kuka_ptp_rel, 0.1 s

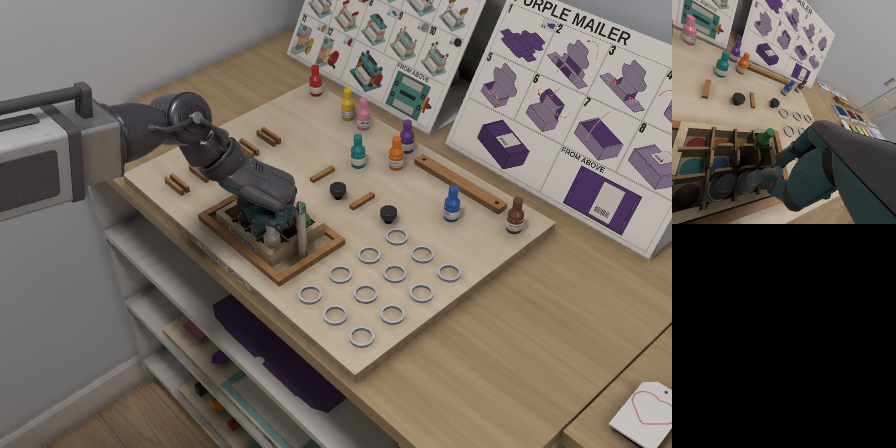R joints -16 78 37 -27 -54 51, 635 117 86, -4 1 -100, 92 -39 -4, 0, tips 22 33 123, 20 59 122, 5 29 74, -9 31 82, -18 33 72. Torso joints 696. Base. Camera 372 -724 868, 30 68 -67, 91 -42 -3

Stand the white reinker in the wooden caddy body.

GRIP(7.4)
SET_thumb({thumb_x 0.6, thumb_y -2.0, thumb_z -0.5})
